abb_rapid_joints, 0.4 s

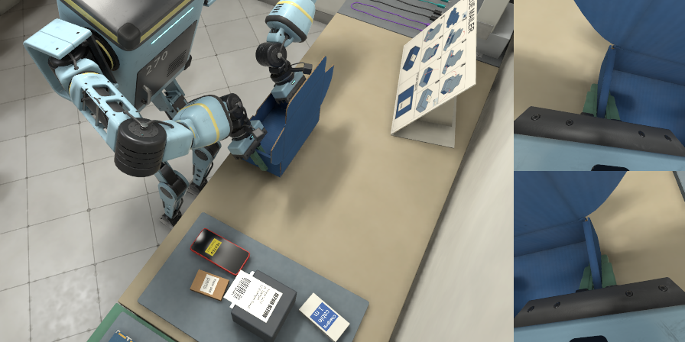R joints 120 23 -120 118 47 -70 108, 490 -79 48, 57 2 -82, 4 -100 0, 9. L joints 121 35 -123 126 42 -69 108, 481 157 48, 57 2 -82, 3 -100 0, 9. Torso joints 446. Base. Camera 865 -653 1072, -31 44 -84, 83 55 -2
T_ROB_R: MoveAbsJ [119.7,22.9,-119.7,118.2,46.5,-69.5,107.9], vmax, fine, tool0;
T_ROB_R: g_MoveTo 9.0;
T_ROB_L: MoveAbsJ [121.4,35.4,-123.3,125.6,42.4,-69.2,107.8], vmax, fine, tool0;
T_ROB_L: g_MoveTo 8.9;
Set_torso [446.5];
Set_base [0.0,0.0,0.0];

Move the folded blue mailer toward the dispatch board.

T_ROB_R: MoveAbsJ [118.7,18.3,-118.5,101.3,52.5,-61.4,96.9], vmax, fine, tool0;
T_ROB_R: g_MoveTo 0.1;
T_ROB_L: MoveAbsJ [121.7,35.0,-123.3,111.7,47.6,-60.1,97.3], vmax, fine, tool0;
T_ROB_L: g_MoveTo 0.0;
